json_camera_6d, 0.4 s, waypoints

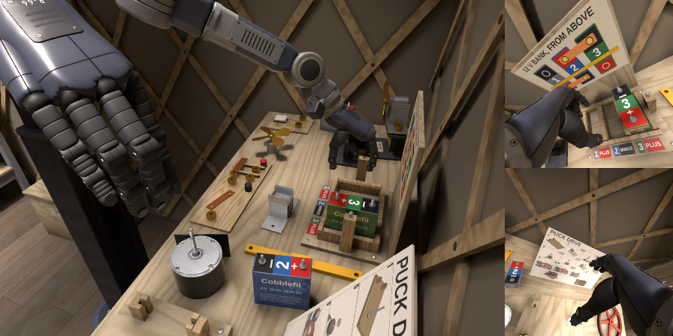R -115 -5 294, 6 82 57, 78 32 -54, 96, tips 15 -12 123, 21 106 124, 4 106 125, -13 107 122, -28 104 102. L 220 -7 732, 6 82 57, -98 -5 17, 42, tips 15 -7 125, 15 -84 126, 6 -43 74, -10 -40 66, -21 -39 59. Base. Camera 574, -5 -82 -57
{"right": {"position": [-0.115, -0.005, 0.294], "rotation": [0.626, -0.479, 0.615, 0.778, 0.322, -0.540], "gripper": 0.096, "thumb": [0.015, -0.012, 0.123], "index": [0.021, 0.106, 0.124], "middle": [0.004, 0.106, 0.125], "ring": [-0.013, 0.107, 0.122], "little": [-0.028, 0.104, 0.102]}, "left": {"position": [0.220, -0.007, 0.732], "rotation": [-0.172, 0.566, -0.806, -0.983, -0.050, 0.175], "gripper": 0.042, "thumb": [0.015, -0.007, 0.125], "index": [0.015, -0.084, 0.126], "middle": [0.006, -0.043, 0.074], "ring": [-0.010, -0.040, 0.066], "little": [-0.021, -0.039, 0.059]}, "base": [0.000, 0.000, 0.000]}

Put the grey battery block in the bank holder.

{"right": {"position": [-0.114, -0.005, 0.294], "rotation": [0.626, -0.480, 0.615, 0.778, 0.323, -0.539], "gripper": 0.096, "thumb": [0.015, -0.012, 0.123], "index": [0.021, 0.106, 0.124], "middle": [0.004, 0.106, 0.125], "ring": [-0.013, 0.107, 0.122], "little": [-0.028, 0.104, 0.102]}, "left": {"position": [0.243, -0.093, 0.857], "rotation": [0.240, 0.618, -0.749, -0.970, 0.178, -0.165], "gripper": 0.042, "thumb": [0.015, -0.007, 0.125], "index": [0.015, -0.086, 0.126], "middle": [0.006, -0.043, 0.074], "ring": [-0.010, -0.040, 0.066], "little": [-0.021, -0.039, 0.059]}, "base": [0.000, 0.000, 0.000]}
